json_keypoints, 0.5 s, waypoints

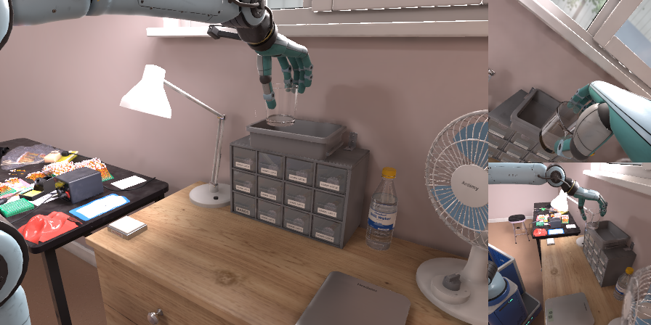R 735 438 391, 22 20 -96, 71 64 29, 71, tips 18 12 148, 25 102 149, 4 101 149, -15 95 145, -32 97 130. Camera 490 -353 518, 18 92 -35, 98 -19 0
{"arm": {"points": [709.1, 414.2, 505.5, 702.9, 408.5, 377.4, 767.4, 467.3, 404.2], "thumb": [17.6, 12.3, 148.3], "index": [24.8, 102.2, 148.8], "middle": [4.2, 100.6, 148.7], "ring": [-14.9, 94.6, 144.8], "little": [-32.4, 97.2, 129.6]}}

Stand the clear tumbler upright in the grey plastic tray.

{"arm": {"points": [778.9, 481.3, 478.9, 778.8, 480.9, 352.9, 832.9, 529.5, 375.9], "thumb": [20.4, 51.4, 140.2], "index": [23.9, 76.8, 146.0], "middle": [5.5, 88.3, 146.9], "ring": [-14.9, 94.9, 144.7], "little": [-32.5, 97.1, 129.6]}}
